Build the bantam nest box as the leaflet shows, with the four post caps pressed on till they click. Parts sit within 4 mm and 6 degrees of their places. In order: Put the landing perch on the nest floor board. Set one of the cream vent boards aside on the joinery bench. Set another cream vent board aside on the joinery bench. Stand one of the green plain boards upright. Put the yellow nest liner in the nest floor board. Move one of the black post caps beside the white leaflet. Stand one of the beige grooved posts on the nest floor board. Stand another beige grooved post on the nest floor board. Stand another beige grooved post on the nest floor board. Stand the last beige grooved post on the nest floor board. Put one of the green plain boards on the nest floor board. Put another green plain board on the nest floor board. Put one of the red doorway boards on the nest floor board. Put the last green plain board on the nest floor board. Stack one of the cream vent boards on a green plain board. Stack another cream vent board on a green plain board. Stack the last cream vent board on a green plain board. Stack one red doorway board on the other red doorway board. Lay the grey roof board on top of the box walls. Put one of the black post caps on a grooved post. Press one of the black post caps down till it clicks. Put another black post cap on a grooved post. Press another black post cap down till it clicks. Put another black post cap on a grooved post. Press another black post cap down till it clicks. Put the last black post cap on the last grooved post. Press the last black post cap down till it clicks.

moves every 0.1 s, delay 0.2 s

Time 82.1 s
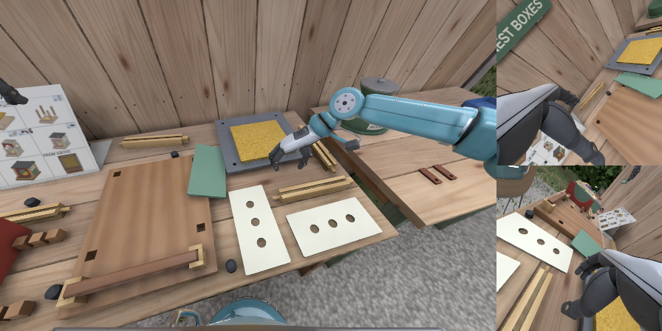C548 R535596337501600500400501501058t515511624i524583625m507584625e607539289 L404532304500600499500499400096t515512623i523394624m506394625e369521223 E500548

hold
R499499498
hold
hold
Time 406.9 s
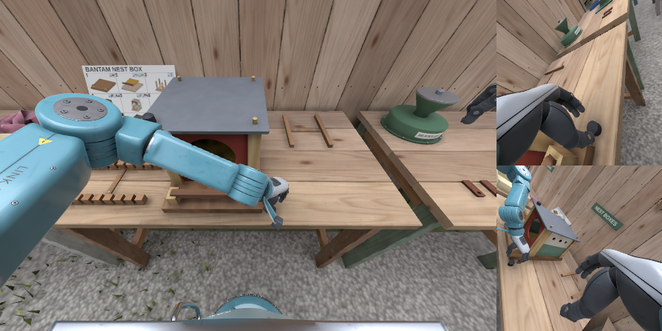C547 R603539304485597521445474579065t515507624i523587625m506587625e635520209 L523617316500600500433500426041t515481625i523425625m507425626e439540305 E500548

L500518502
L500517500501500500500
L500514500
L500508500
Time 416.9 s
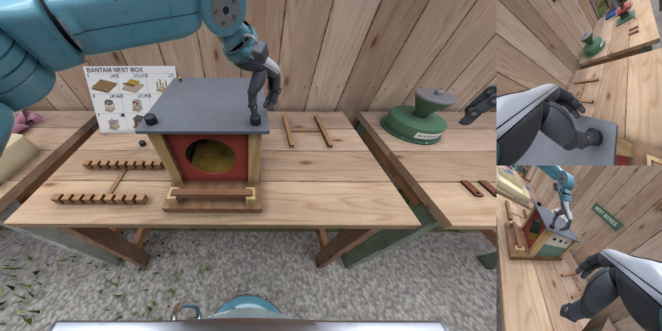C547 R603539304485597521445474579065t515507624i523587625m506587625e635521210 L512553349499600496433497426037t514481624i524428625m506428625e432511300 E500548

L488498489
L489504489t499503500
L493512493t498505500
L497516497
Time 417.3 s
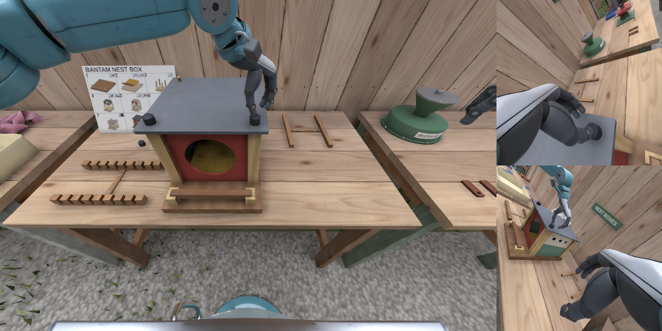C547 R603539304485597521445474579065t515507624i523587625m506587625e635521209 L509552346500600497433498426030t517473624i524428625m506428625e427510298 E500548

L499513499t499503500
hold
L500501500
hold
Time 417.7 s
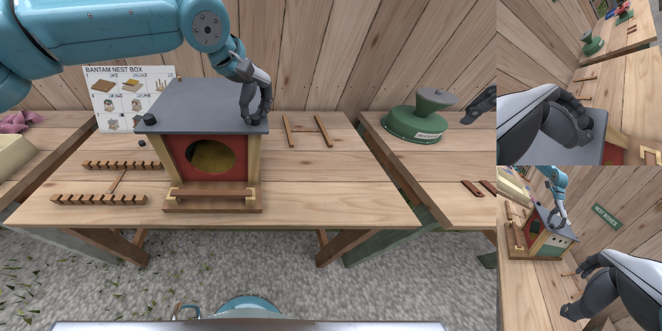C547 R603539304485597521445474579065t515507624i523587625m506587625e635521209 L507557344500600498433498426035t515478624i524428625m506428625e424512298 E500548

Lt500495500i500505500m500505500
hold
Li500505500m500505500
Lt500496500i500505500m500505500
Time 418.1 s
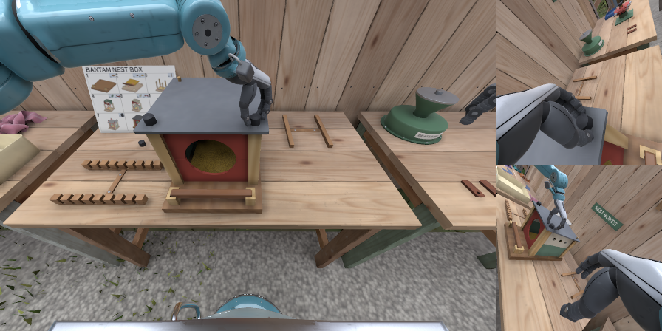C547 R603539304485597521445474579065t515507624i523587625m506587625e635521209 L507557344500600498433498426031t515476624i524430626m506431626e424513298 E500548

Li500505500m500505500
Lt500497500i500506500m500505500
Lt500499499i500502499m500501499
Lt500493498i499503498m500503498
Lt501488497i499505498m500505497
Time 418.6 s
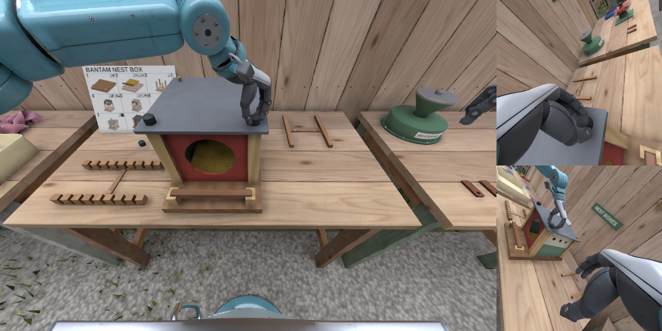C547 R603539304485597521445474579065t515507624i523587625m506587625e635521209 L507557344500600498433498426022t515474624i524436626m506437626e424513298 E500548

Lt501487497i499506498
hold
L500498500
L500497500m500506498
L500496500
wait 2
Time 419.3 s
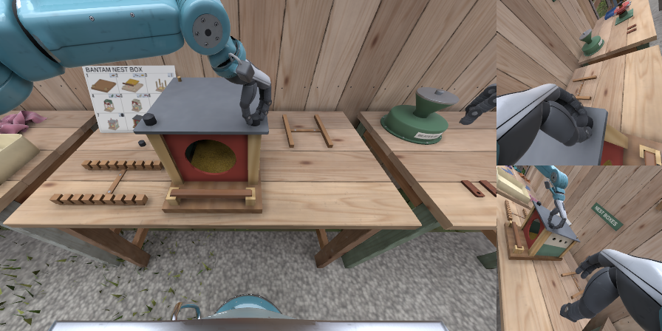C547 R603539304485597521445474579065t515507624i523587625m506587625e635520209 L507557344500600497433498426020t515472624i524436625m506437625e424513298 E500548

hold
L500500500t502484496i499509498m499508497
L500502500t502482495
Lt500494499i499503499m500503499
Lt500501500i500499500m501499500
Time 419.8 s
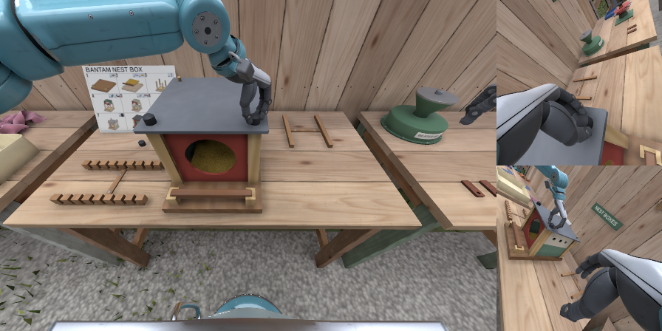C547 R603539304485597521445474579065t515507624i523587625m506587625e635521209 L507557344500600498433498426020t515472624i524436625m506437625e424512298 E500548

Lt500502500i500498500m501498500
Lt500502500i500498500m500498500
Lt500503500i500498500m500498500
Lt500505500i500495500m500493500
Li500495500
hold
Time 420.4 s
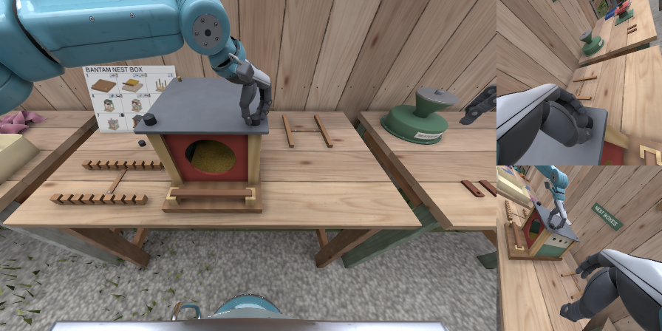C547 R603539304485597521445474579065t515507624i523587625m506587625e635521209 L507557344500600498433498426027t515475624i524433626m507433625e424513298 E500548

hold
hold
L500499500
L500497500
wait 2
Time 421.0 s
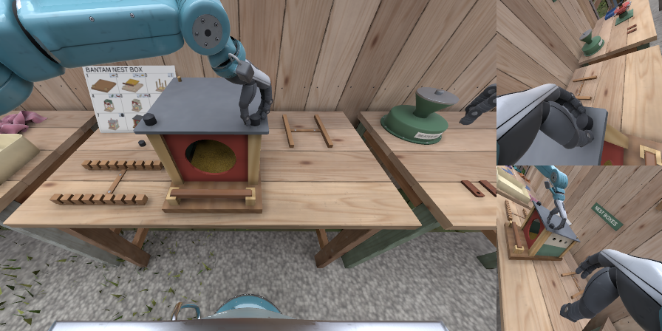C547 R603539304485597521445474579065t515507624i523587625m506587625e635521209 L507557344500600498433498426035t515478624i524428626m507428625e424513298 E500548

hold
L500490500e502493498
L500481500t500503500i500497500m500498500e503488496
L501478500
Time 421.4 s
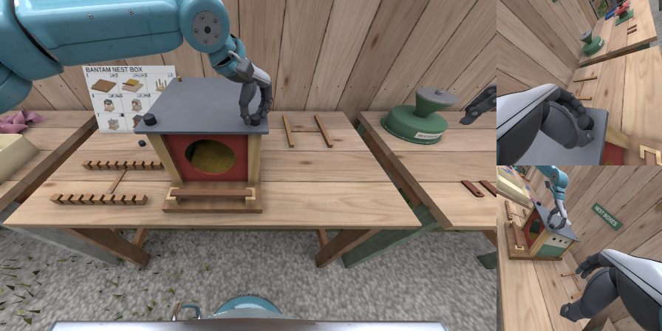C547 R603539304485597521445474579065t515507624i523587625m506587625e635521209 L507556344500600498433498426035t515478624i524428626m507428625e424512298 E500548

L501481500m500498500
L500488500
hold
L500499500
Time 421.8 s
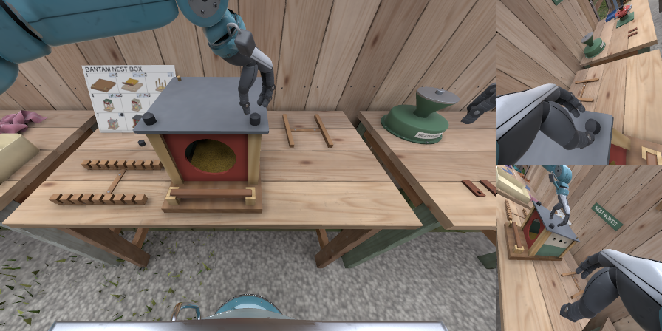C547 R603538304485597521445474579065t515507624i523587625m506587625e635520209 L508548344500600498433498426040t515481624i524425626m507426626e425508297 E500548

hold
hold
B502502498
B508509492
B516518484
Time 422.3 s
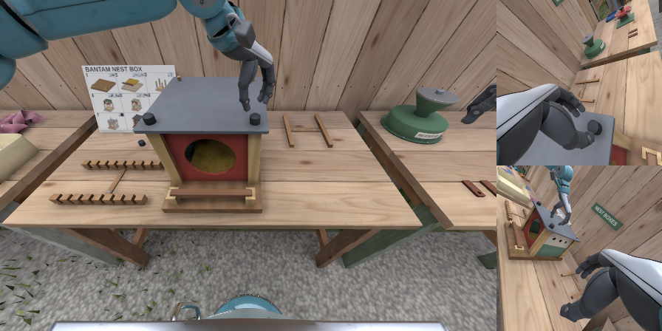C547 R603539304485597521445474579065t515507624i523587625m506587625e635520209 L508547344500600498433498426041t515481624i524425626m507425626e426507297 E500548

B524527476
L497501502 B531535469
B537541464
B541545460
